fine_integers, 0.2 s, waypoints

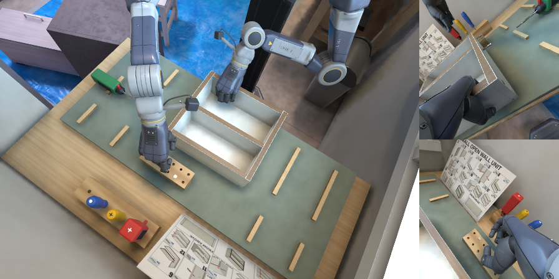R 656 20 185, -16 18 -97, 94 33 -10, 10, tips 17 29 107, 18 65 108, 6 44 74, -10 40 66, -21 39 60. L 331 26 65, -5 0 -100, -100 5 5, 10, tips 14 -32 124, 17 -57 125, 3 -58 125, -13 -57 122, -29 -56 109. Base. Camera 798 170 840, -34 -12 -93, -49 87 7
65648,2003,18533,-16838,-23617,-752,1032,1744,2890,10680,1796,6466,10780,577,4377,7420,-957,4011,6592,-2139,3934,5958,33070,2616,6497,21453,-22501,-549,1015,1379,-3203,12404,1650,-5674,12475,323,-5762,12458,-1296,-5726,12238,-2851,-5560,10898,0,0,0

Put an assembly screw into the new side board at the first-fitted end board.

67124,3155,17213,-16277,-25359,-408,1027,1750,2896,10719,1791,6462,10773,569,4383,7436,-961,4005,6595,-2121,3943,5956,33092,2705,6349,21543,-22394,-606,0,1615,-6417,11002,1996,-3690,11581,384,-5160,12165,-1224,-5262,12069,-2613,-5141,10744,4,-3,-1
